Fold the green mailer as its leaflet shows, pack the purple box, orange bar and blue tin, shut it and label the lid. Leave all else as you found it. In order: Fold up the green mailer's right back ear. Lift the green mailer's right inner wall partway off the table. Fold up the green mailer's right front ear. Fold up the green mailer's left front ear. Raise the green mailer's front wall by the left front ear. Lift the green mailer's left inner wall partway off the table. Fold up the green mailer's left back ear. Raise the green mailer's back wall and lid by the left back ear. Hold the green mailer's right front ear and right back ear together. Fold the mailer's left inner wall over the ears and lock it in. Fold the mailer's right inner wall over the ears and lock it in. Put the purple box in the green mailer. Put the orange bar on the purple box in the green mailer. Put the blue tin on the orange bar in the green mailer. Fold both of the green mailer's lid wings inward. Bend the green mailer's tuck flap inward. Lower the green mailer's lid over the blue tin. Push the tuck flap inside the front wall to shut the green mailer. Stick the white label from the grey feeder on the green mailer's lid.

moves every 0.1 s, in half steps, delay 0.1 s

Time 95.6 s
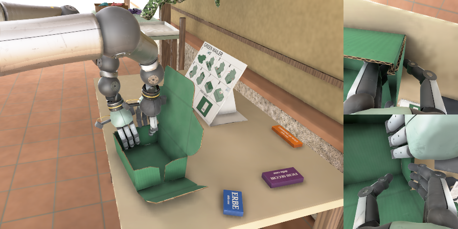C527 R479631477490597523460475588038t500473645i523525646m500529645r477525646e472530395 L462649479527596494461517590005t500512644i523490645m500489647r477490646e401547535

Rm500489502
hold
Rm500487502r500502502
Rm500485502
Rm500484501
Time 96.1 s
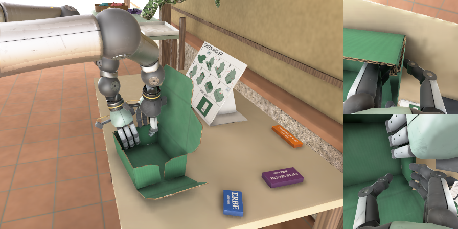C527 R479632477489596524460474588040t500473645i523527647m500531646r477527647e472530394 L462649479527596494461517590005t500513644i523490645m500489646r477490646e401547535

R503550486i500502501m500482501
R504550483i500501501m500480500r500501500
Ri500500501m500479500r500500499
Rm500477499r500499499
Ri500499500m500476499
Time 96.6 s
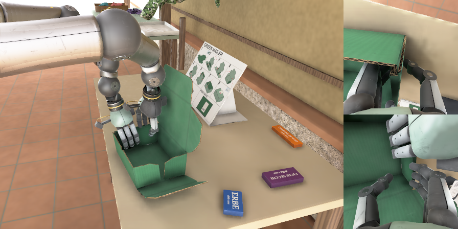C527 R479632477489596525459473587040t500473645i523526647m500531646r477527647e473531393 L462649479527596494461517590005t500513644i523490645m500489646r477490646e401547535

Rm500476499r500499500
Ri500502500m500477499
Rm500477499r500501500
hold
Ri500505501 Lt500497499i500502499m500502499r500504498
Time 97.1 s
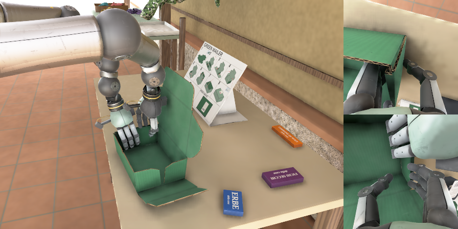C527 R479632477489596525459473587036t500473645i523523646m500527646r477523646e472530393 L462649478527596494461517590005t500512644i523490645m500489647r477489646e401547535

R503550486m500478500r500503501 Lt500499500i500501500m500501500r500501500
Ri500506501 Lt500501500i500499500m500499500r500499500
Rr500504501
Ri500506501 Lt500501500i500499500m500499500
Ri500506501r500504501 Lt500501500i500499500m500499500r500499500
Ri500507501r500504501 Lt500505500i500496500m500496500r500496500
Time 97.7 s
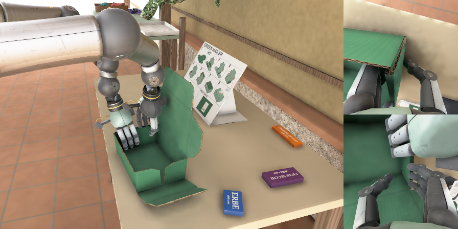C527 R479632477489596525459473587035t500473645i523524646m500526646r477524646e472530393 L462649478527596494461517590009t500514644i523488645m500487647r477487647e401547535

Lt500507500i500493501m500493500r500493500
Rr500505501
hold
Ri500507501 Lm500498500
Rm500478498 Li500498500
hold
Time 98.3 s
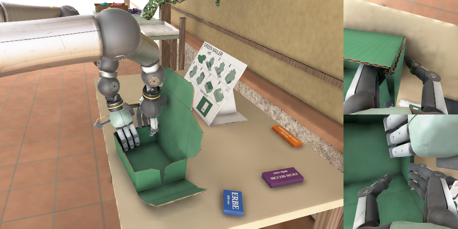C527 R479632477489596525459473587036t500473645i523525646m500527647r477525646e472530393 L462649478527596494461517590023t500521644i523480646m500480647r477480647e401547535

Rm500477498r500505501
hold
Ri500507502
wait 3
Rm500477497r500506501
L505504502
hold
Ri500507502m500476497
hold
hold
R499532492 Lt500503501i500498501m500498500r500498500
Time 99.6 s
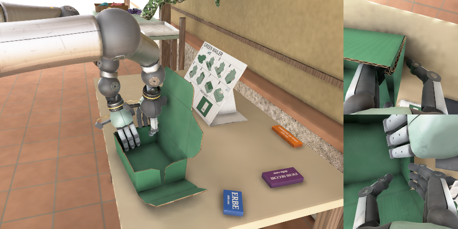C527 R479632477489596525459473587036t500473645i523525646m500527647r477525646e472530393 L462650478527596494461517590023t500521644i523480646m500480647r477480647e401547535

R496512495 Lt500506501i500495501m500494500r500494500
R495494498i500502501m500477496r500499500 Lt500506500i500495500
R496480495i500496499m500481495r500496499 L499498498
R495472498i500494498m500508500r500494499 Lt500504500
R494484496m500518502 Lt500504501
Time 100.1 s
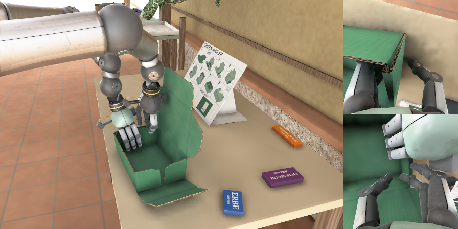C527 R479628477491598519460479589015t500473645i523528647m500506644r477527647e471527395 L463650479527596493461517590034t500526645i523475647m500475647r477475647e401547535

Rm500519503r500499500 Lt500501500
Ri500499500
hold
hold
R499500496 L497500497
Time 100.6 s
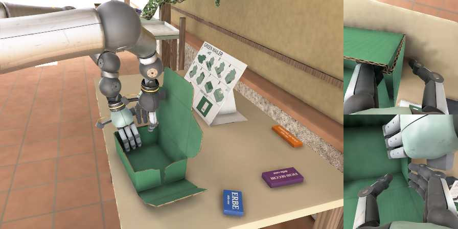C527 R479628477491598519460480589034t500473645i523526646m500525647r477526647e471527396 L463650479527596493461517590035t500527645i523475647m500475647r477474647e401547535

L495498493
hold
hold
hold
R504480473502500499500t500497500i500503500m500503500r500502500
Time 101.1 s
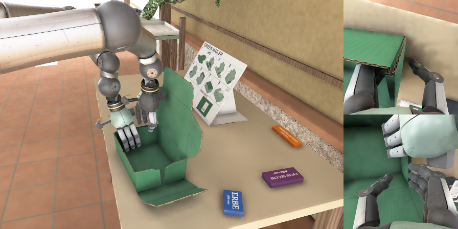C527 R479628477491598519460480589034t500473645i523525646m500525647r477526647e471527396 L462650478527596493461517590035t500527645i523475647m500475647r477474647e401547535

R510462444503502497500t500494500i500506500m500507500r500506500e522464442 L499494498501500502500
R515464419504502494500t500491500i500508500m500509500r500508500 L501462497499500507500
R515480403503502492500t500493500 L506430498494500513500
R516486399503502492500 L507418506490502519500
R518486398503502492500e510494444 L508418514490504523500e509448496
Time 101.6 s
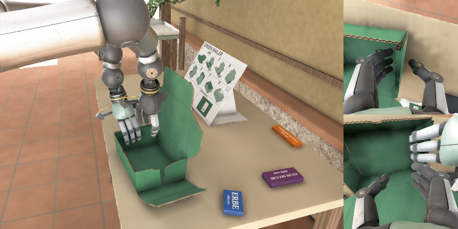C527 R482621459497598522460479589050t500466645i523533647m500533647r477533647e476520379 L463640478520597490460517590035t500527645i523475647m500474647r477474647e402543535

R518488398501502493500e509482404 L498436527491504521500e500456500
R518488398506502493500e503488395 L491460536494502513500
R520490399505500496500e497492396 L491494527497500508500
R524492402506500498500 L495522509
R530496402506502500500 L496532501
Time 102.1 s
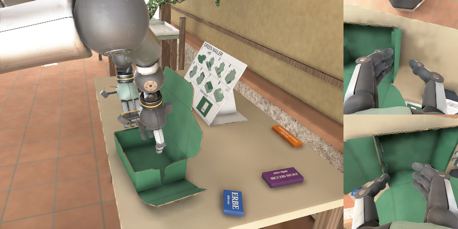C527 R489618429503596526460477589052t500465645i523534647m500534647r477534647e477515344 L462631485507598484459518590035t500527645i523475647m500474647r477474647e400535536

R534500401507502501500 L498526501
R534500402507500501500e473508405 L496522501
R535502404507500501500e467512407 L497522503
R536502406507500501500e464530409
R534502407507500501500e460532417 L497522503503500503500i500499501
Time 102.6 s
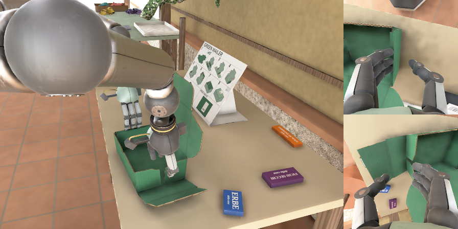C527 R498618403503594533461471587052t500465645i523534647m500534647r477534647e469520316 L462631485508598482460519590034t500527645i523475646m500475646r477475646e400536537

R535502404508502503500e457524425
R533506409508502503500e459532435
R531530416515500505500e460544436 Lm500499502r500499502
R527554427522502506500e465548456
R524574441529502508500e477546468 Li500499502
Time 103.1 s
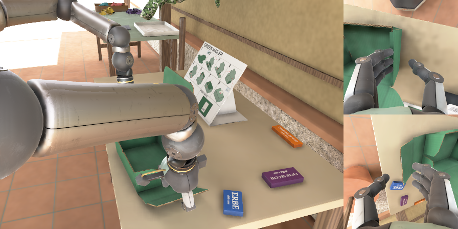C527 R506622380500590543463460584052t500465645i523534647m500534647r477534647e459527300 L462631485508598482460520590034t500527645i523475646m500475646r477475646e400536537

R519586456529502508500 Lm500498502r500498502
R508590482519502505500
R496590506
R493552516502500499500e510534513 Li500498501r500497502
R497516508e501518502
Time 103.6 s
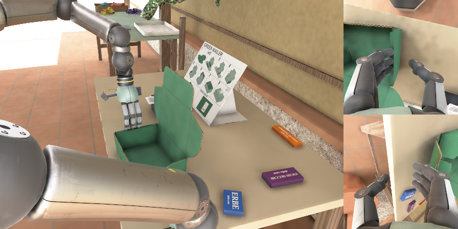C527 R508645374496581558466444575052t500465645i523534647m500534647r477534647e459541299 L462631485508598482461520590034t500527645i523475647m500475646r477475646e399536537

Re500502500 Lm500497501
Li500498501r500497502
hold
Lm500497502
Li500498501r500497502
hold
R500498504 Lr500496502
hold
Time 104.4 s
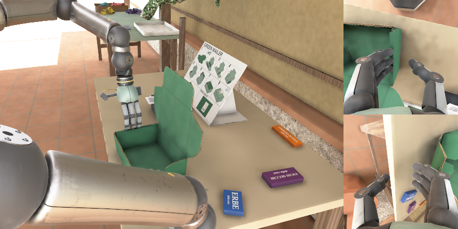C527 R508646374496581558466444576052t500465645i523534647m500534647r477534647e458541299 L462631485508598482460520590034t500527645i523475647m500475647r477475647e399536537

R501500504
R501500502 Li500498501m500497501
hold
R492494518503500501500
R481484550505500502500 Lm500497501
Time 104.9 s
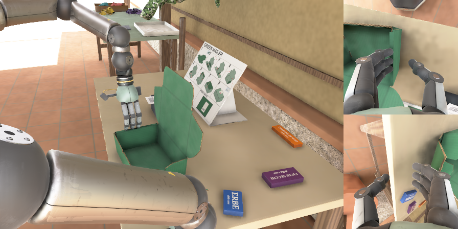C527 R508646375496581558466444576052t500465645i523534647m500534647r477534647e459541299 L462631485508598482460520590035t500527645i523474647m500475647r477475647e399536537

R474472571508500503500
R471458574513502506500
R470452570516502509500
R469456568516500509500
R468462571519498510500
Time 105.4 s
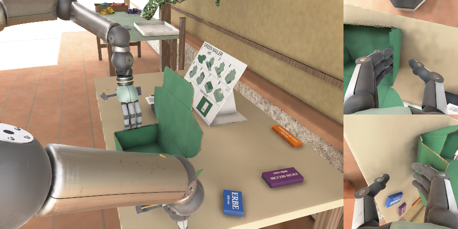C527 R501636393493574567470434569052t500465645i523534647m500534647r477534647e459542300 L462631485509598482460520590035t500527645i523474647m500474647r477474647e399536537

R467470573524500512500e509508512
R466478576528500510500i500501500
R463482579528500510500
R463492579519500510500
R465504581505500502500i500503501
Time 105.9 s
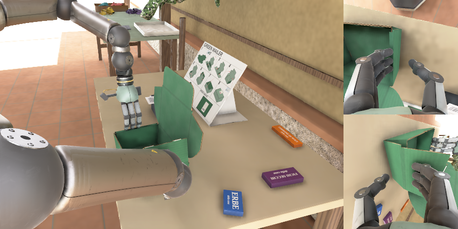C527 R491628414486556582477418552052t500465645i523533646m500534647r477534647e462547304 L462631485508598482460520590035t500527645i523474647m500474647r477474647e399536537

R471516568490500496500
R481522544477500490500e530490542
R489524526468500485500
R492528518465500484500i500501500 Lr500496502
R491530516466500485500 Li500499501
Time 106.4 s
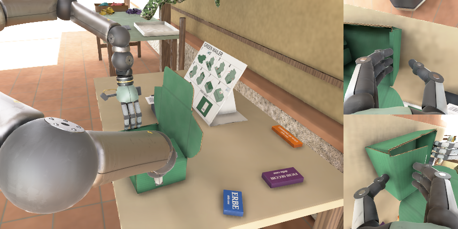C527 R486633426491570571471430565053t500464645i523536647m500534647r477534647e469545314 L462631485508598482460520590035t500527645i523474647m500474647r477475646e399536537

R493530514468500485500i500499500
R494532513469500487500i500499500m500499500
R494532513469498487500t500505500i500498500m500498500r500498500
R495534509471498488500t500507500i500495500m500497500r500497500
R496532506477500490500
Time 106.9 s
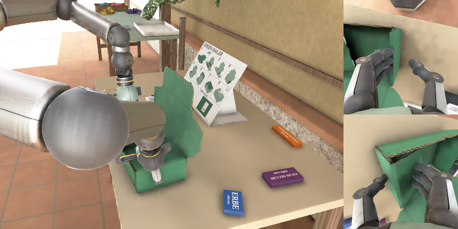C527 R486639428500586551464452580056t500461645i523538647m500535647r477534647e475542326 L462631485509598482460520590035t500527645i523474647m500474647r477475646e399536537

R497530503480500493500e515496548
R499522503482500492500t500507499i500499500e513492544 Lm500497502
R499518498484500491500e510494541
R499516498486500493500t500507499i500499500m500498500
R501514497487500494500t500508499i500496499m500495499r500497499
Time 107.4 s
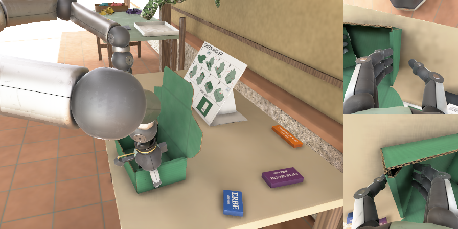C527 R485645428507594535461471587050t500464645i523535647m500533647r477531647e478541338 L462631485508598482460520590035t500527645i523474647m500474647r477474647e399536537

R502512495488500496500t500508499r500496499 Lm500498501r500496502
R503508492492500497500t500509499i500495499m500494499r500496499
R503506492495500498500t500509499i500495500m500494500r500496500
R503506492495500498500t500509499i500495500m500494500r500495500
R503506492495500498500t500510498i500494499m500493499r500495499 Lm500499501
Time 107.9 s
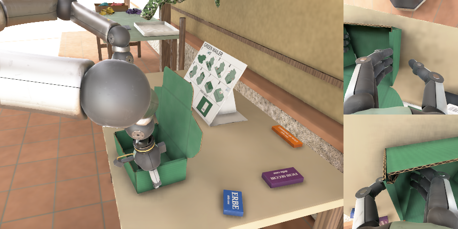C527 R486647427511596526460480590039t500471644i523530646m500528646r477527646e479540344 L462631485508598482460520590035t500527645i523474647m500474647r477474647e399536537

R504504490496500500500t500511498i500494499m500493499r500494499
R504504490t500511498i500494499m500492498r500494499 Li500501500
R505504491t500510497i500494499m500492498r500493499 Li500501500
R503502492t500510498i500494500m500491499r500492499
R501500493t500509498i500494500m500492499r500492499
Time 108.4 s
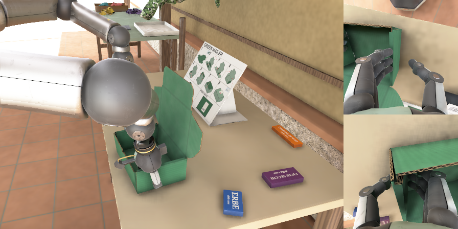C527 R487648425512596524460482590024t500480643i523523645m500522645r477521645e479540344 L462631485509598482460520590035t500527645i523474647m500474647r477474647e399536537

Rt500509498i500494500m500492499r500492499 Lm500499501
R501500497t500510497i500494499m500492498r500492498
Rt500511497i500494499m500491498r500491498
Rt500512496i500494498m500491497r500490497
Rt500513495i500494498m500491497r500490497 Lm500500501
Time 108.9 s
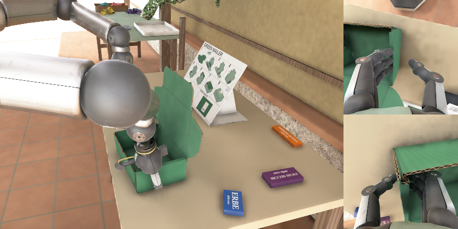C527 R487648424512596524460482590013t500485642i523515645m500515645r477516645e479540343 L462631485509598482460520590035t500527645i523474647m500474647r477474647e399536537

Rt500514494i500494498m500491497r500490497
Rt500514494i500495499m500491498r500490497
R499498503t500515494i500495499m500492498 L496518500
Rt500515493i500496499m500493498r500491497 L501492493
Rt500516493i500495499m500493498r500491497 L510460483506500504500
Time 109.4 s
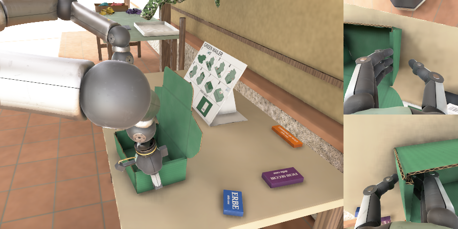C527 R487648423512596524460483590004t500488642i523510644m500510645r477511644e479540343 L462631485509598482460520590035t500527645i523474647m500474647r477474647e399536537

Rt500516493i500494498m500491497r500490497 L534454456509500501500r500500499
Rt500517492i500492497r500489496 L554472431511500500500m500501499r500503498
Rt500518492i500491497m500489496r500488496 L565486416512500502500e592486412
Rt500514494i500493498m500491497r500490497 L571490414511498500500e587484401
Rr500490496 L569492414510498498500r500501500e578490394
